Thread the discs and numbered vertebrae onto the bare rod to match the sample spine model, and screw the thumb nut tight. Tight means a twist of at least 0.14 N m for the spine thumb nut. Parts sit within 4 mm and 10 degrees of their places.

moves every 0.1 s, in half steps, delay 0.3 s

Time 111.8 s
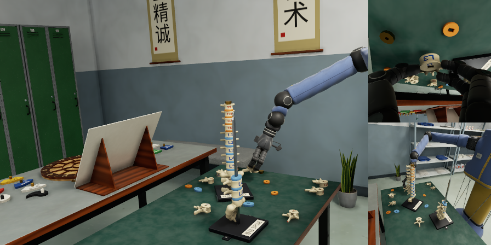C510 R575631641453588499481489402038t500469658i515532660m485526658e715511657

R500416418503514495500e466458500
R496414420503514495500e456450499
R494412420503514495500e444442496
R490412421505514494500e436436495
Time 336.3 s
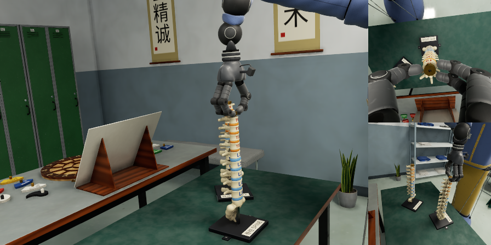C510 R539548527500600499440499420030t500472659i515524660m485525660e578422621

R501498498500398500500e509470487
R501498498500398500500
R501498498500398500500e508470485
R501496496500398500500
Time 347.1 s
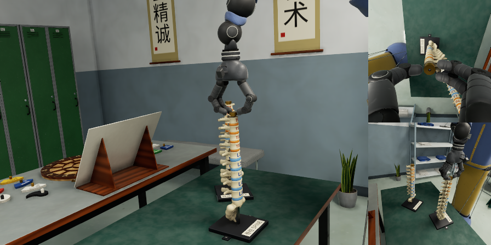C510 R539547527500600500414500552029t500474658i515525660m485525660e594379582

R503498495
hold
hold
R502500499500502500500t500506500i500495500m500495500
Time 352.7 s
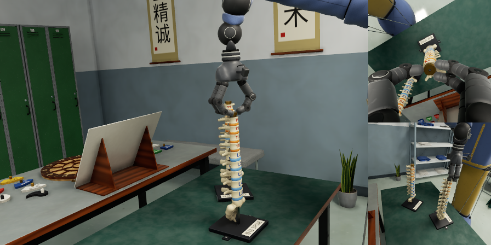C510 R539548527500600500414500450026t500474658i515522660m485522660e578422621

R501498498500398500500
R499498498500398500500e508472485
R499498498500398500500
R501496498500396500500e509470483
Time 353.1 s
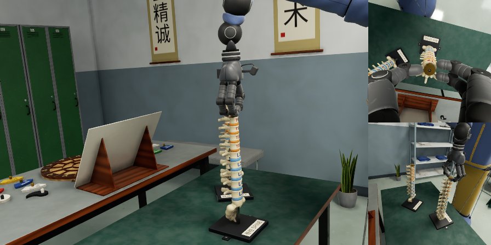C510 R539547527500600500469500405029t500474659i515525660m485525660e580415618

R503498497500396500500
R501496498501398502500e508470479
R501498498501398502500
R499496496500398500500e509468476
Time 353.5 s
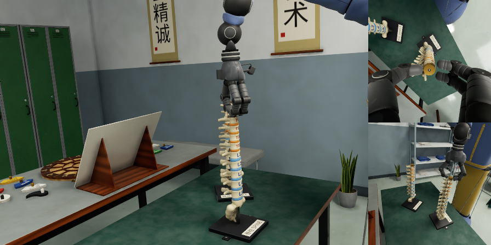C510 R539547527500600500542499409028t500474659i515525660m485525660e582409614

R501498498500398500500
R501496498500396500500
R501498498500396500500e509472474
R499498496500398500500
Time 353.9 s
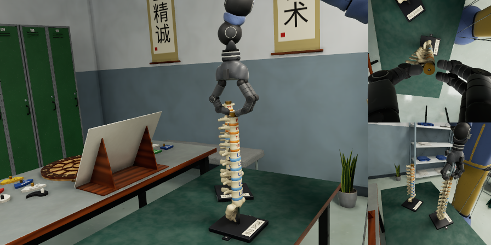C510 R539547527500600500592500461028t500474659i515525660m485525660e584402609

R501498496501398502500e511470469
R501498498501398502500
R501496498500398500500e511470469
R502496499500398500500
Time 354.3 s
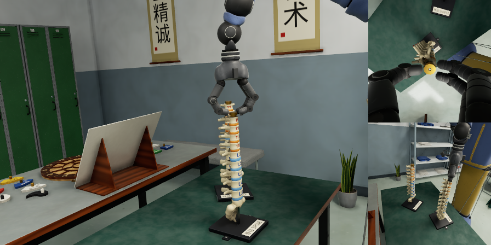C510 R539548527500600500594500534028t500474659i515525660m485525660e586395603

R501498498500396500500
R501498498500396500500e510474465
R501498498500398500500
R501496496501398502500
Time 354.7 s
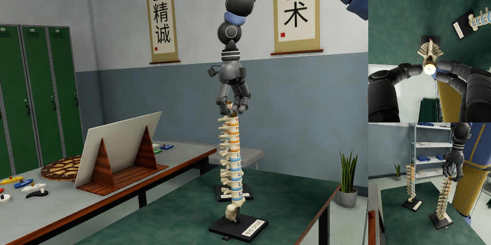C510 R539547527500600500546500589028t500474659i515525660m485525660e589389596

R501498498501396502500e511478461
R501496498500396500500
R501498498500398500500
R501498498500400500500
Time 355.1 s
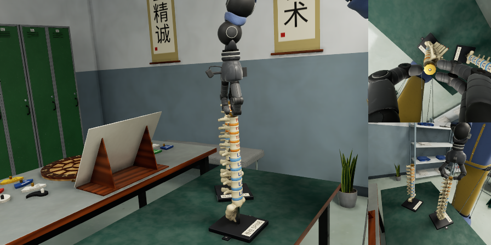C510 R539547527500600500473500596028t500474659i515525660m485525660e592382588

R501498498500412500500e501498489
R501498498500430500500e496506501
R499498498500458500500
hold
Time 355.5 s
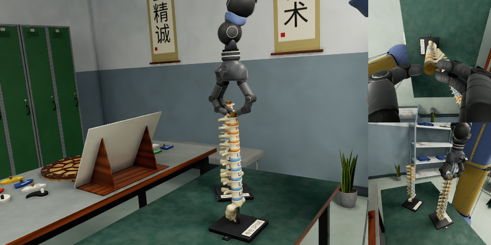C510 R539547527500600500417500556028t500474659i515525660m485525660e594379582

hold
hold
hold
R503500497t500504500i500497500m500496500
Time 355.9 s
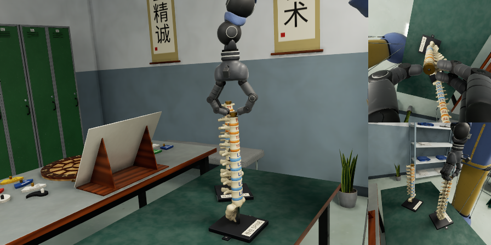C510 R539547527500600499408500539028t500474659i515525660m485525660e594379582

R505500496502504499500t500506500i500495500m500494500
R505500496502506499500
R501498498500508500500t500504500i500495500m500494500
R501498498500510500500t500498500i500495500m500494500
R501498498500512500500i500495500m500499499
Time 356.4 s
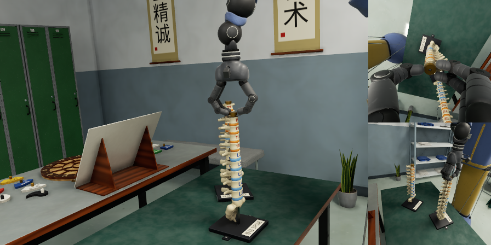C510 R540548527501600500409500541019t500478659i515521660m485520661e594379582

R501500498500520500500i500499500m500501499
R501500498500532500500t500505497i500497498m500495497e487520527
R503500497500550500500t500511495i500494496m500491496e476540558
R503498497500570500500t500513493i500491495m500489495
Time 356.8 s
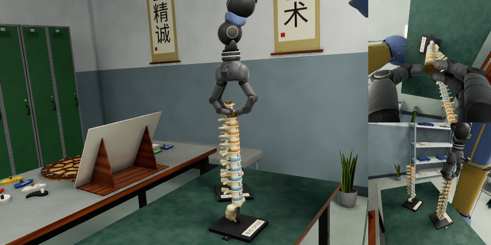C510 R539548527501600500413501550018t500477659i515517660m485518660e594380583

R502498499500588500500t500512494i500490495m500487495
R503498497500600500500m500488494
R503498497500604500500t500512494i500489494m500487494
R503500497500604500500
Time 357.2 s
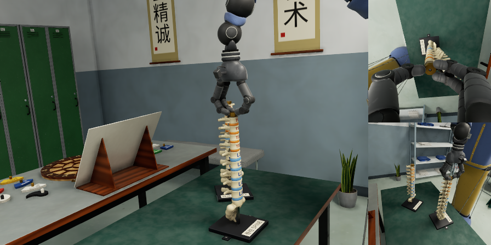C510 R539548527500600500446501584014t500480658i515517660m485517660e590387594

R504500499500604500500e485536534
R506500498500606500500
R506500498500606500500
R505500496500604500500e485538532
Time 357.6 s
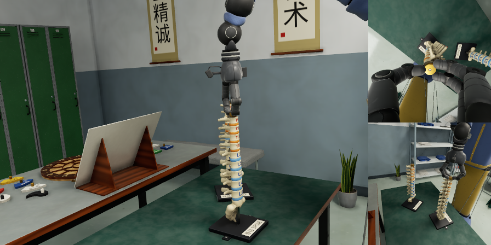C510 R539548527500600500518500598014t500480658i515516660m485516660e587394602

R505500496500604500500
R505500496500606500500e487536527
R505500496500606500500
R505500496500602500500
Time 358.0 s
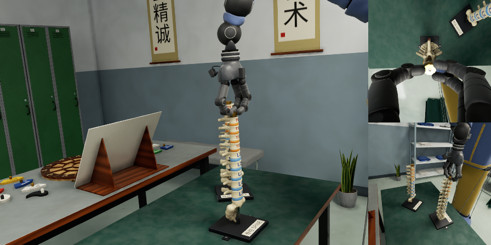C510 R539548527501600500581500559014t500479658i515516660m485516660e584401608

R505500496500600500500e488536522
R505500496500600500500
R505500496502600499500
R505500496502600499500e488534516
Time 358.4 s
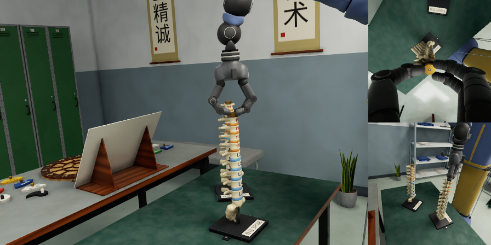C510 R539548527501600499599499488014t500479658i515516660m485516660e582408613

R505500496502600501500
R505500496501598502500
R505500496500594500500e491528513
R505500496500594500500e496510501
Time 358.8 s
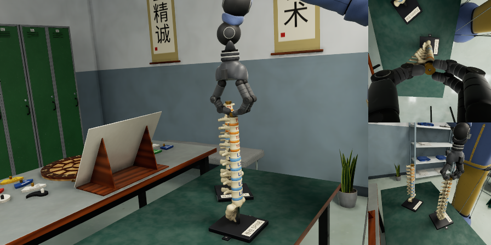C510 R539548527501600500567499425014t500479658i515516660m485516660e580414617

R505500496502598499500
R505500496502600499500e492526509
R505500496502600499500
R505500496502596499500
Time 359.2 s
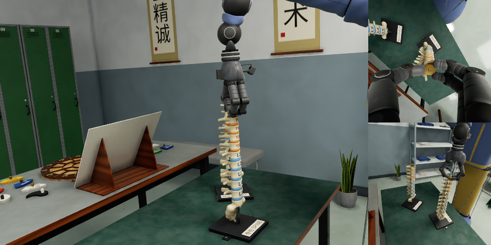C510 R539548527500600499504499400014t500479658i515515660m485516660e579418619

R503500495500586500500m500486492e493528511
R501500496500570500500
R499500498500552500500i500495496m500484491
R499500498500538500500
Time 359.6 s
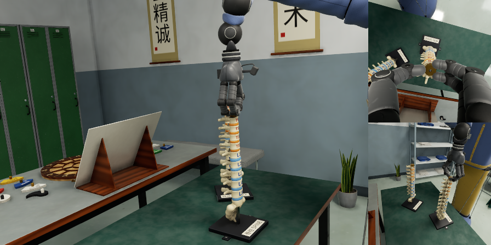C510 R540548527501600500440500420013t500480658i515513659m485518661e578423622

R500500500500524500500t500512495i500497499
R500500500500514500500
hold
hold
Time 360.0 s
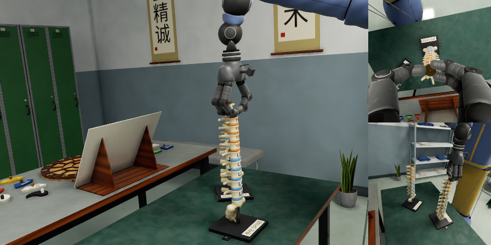C510 R540548527501600500420500440011t500481657i515511657m485518660e577426622

Rt500510495i500498499
Rt500505498i500499500m500492496
R500498500t500499500i500501500m500499500
Rt500498500i500502500m500501500
R500496500t500497500i500503500m500502500
R500492500t500496500i500504500m500503499
R498486501t500492501i500513501m500508499
R498476499t500486502i500524503m500516501e508478500
